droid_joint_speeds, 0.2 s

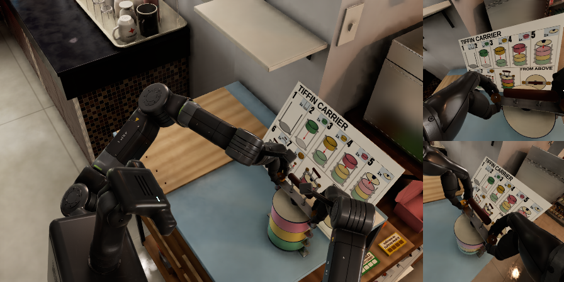R joints 120 31 -74 76 -77 75 -163, 610 -65 197, -17 23 -96, 79 61 0, 20, tips 15 28 124, 24 62 126, 7 65 126, -10 40 66, -21 39 59. L joints 134 26 -90 96 76 -97 110, 590 79 197, 18 -23 -96, -79 -61 -1, 20, tips 15 -29 124, 24 -64 126, 6 -64 125, -10 -40 65, -21 -39 58. Torso joints 116. Base. Camera 111 -484 1088, 30 62 -73, 90 -43 1

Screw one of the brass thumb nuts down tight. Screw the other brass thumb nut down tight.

[0.03, 0.02, -0.03, 0.07, -0.07, -0.03, 0.17, 0.96, 0.002, 0.010, -0.003, -0.002, -0.006, -0.003, 0.000, -0.006, -0.003, 0.000, 0.000, -0.005, 0.002, 0.000, -0.008, -0.02, 0.05, 0.02, 0.03, 0.00, 0.07, -0.12, 0.96, 0.000, -0.013, -0.004, -0.001, 0.008, -0.003, 0.001, 0.009, -0.004, 0.000, 0.001, -0.007, 0.001, 0.000, -0.007, 0.000, 0.000, 0.000, 0.00]
